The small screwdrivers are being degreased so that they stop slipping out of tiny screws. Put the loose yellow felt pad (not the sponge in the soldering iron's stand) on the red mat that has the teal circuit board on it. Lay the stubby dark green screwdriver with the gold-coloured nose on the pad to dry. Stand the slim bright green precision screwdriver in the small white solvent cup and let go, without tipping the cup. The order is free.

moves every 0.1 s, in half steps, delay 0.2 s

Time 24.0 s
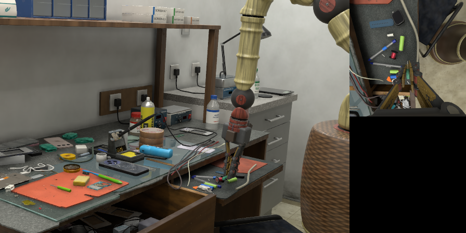C511 R557636668491599505581510443009e579464655

Re514508488
Re514510488
Re514510488
Re514510488
Re512508489
Re512510489
Re512510489
Re512510489
Re512508489
Re512508489
R504498498e512508489
Re512508489
Re512508489
R503494496
R497476495499502503500
R484460490497508508500e509470491
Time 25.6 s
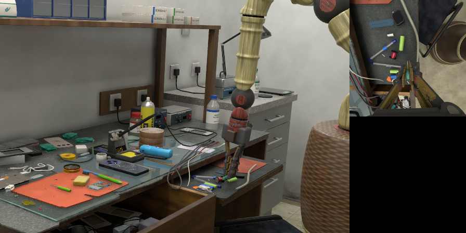C511 R557635667490599505581511443009e579464655

R461454482493520517500
R443454473490530525500
R429458467486536530500
R418460463482542531500
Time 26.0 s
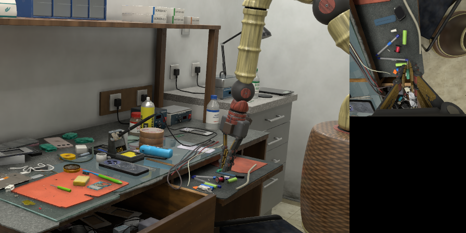C511 R547625663477597502569518430009e581456651

R409460459479544533500
R407462458479544533500
R403466460476546532500
R400470459475546531500
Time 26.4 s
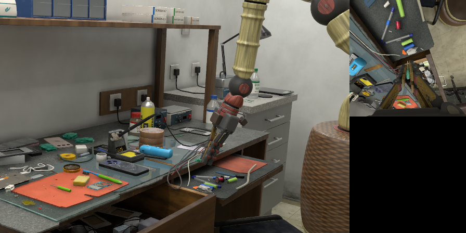C511 R529618656458591499543519412009e579453645

R398476458474546529500
R395482457474546529500
R393488458472546528500
R395492457471546526500
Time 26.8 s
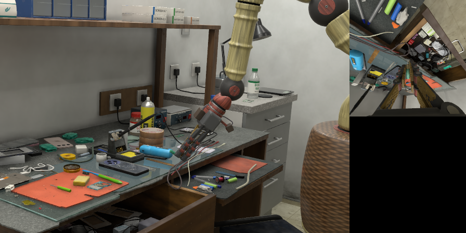C511 R507614646440580501507507400009e573457637

R394494455471546522500
R392494456468544516500
R392494456466542508500
R395492457465540502500
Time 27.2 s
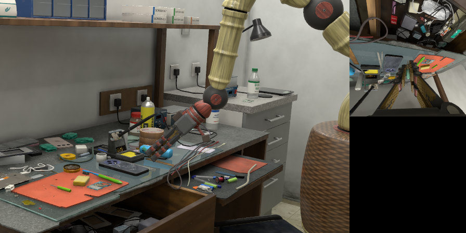C511 R483613636430571506475483405009e563464626

R406490460470536493500
R426492466473528487500
R437490469477524485500
R439490473478526482500
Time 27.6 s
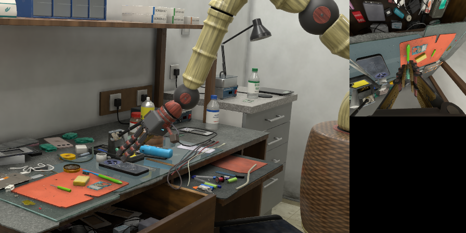C511 R461612626436577507448464423009e559467617

R434488471477526473500
R435490470476526467500
R445490476483526466500
R453490479486524469500
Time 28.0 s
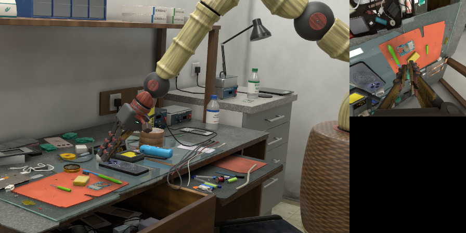C511 R448611621451587503430463439009e555473614

R460492480485520471500
R469500484487516475500
R476504488491514478500
R481508489492514479500
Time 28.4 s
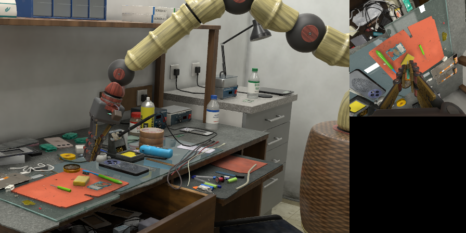C511 R438610616475597500414477455009e548487612

R487512491493514481500
R495522496494514483500
R502518499496508488500e509686500
Re518650500
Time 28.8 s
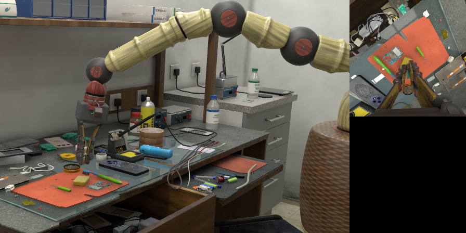C511 R435615614489599497407489465009e542504612

Re524624499
Re524620499
Re523624497
Re523624497
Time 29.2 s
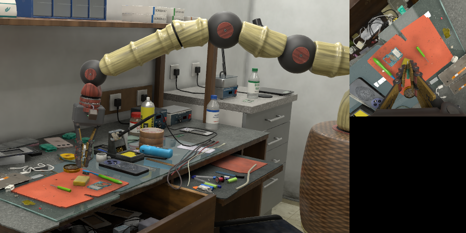C511 R435614614489599497407489465009e541507613

Re523624497
hold
hold
R505510502
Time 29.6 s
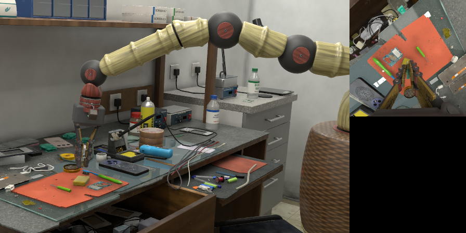C511 R435615614490599497407489465009e541507613

R504524503
R505536504
R503534505
R505526504
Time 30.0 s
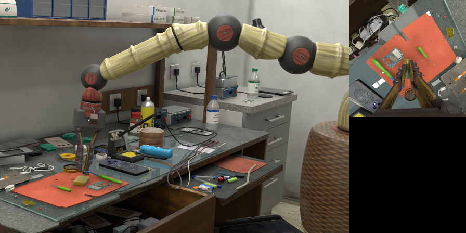C511 R435621615490599497407489465009e541511613

R505518502501500502511
hold
hold
hold
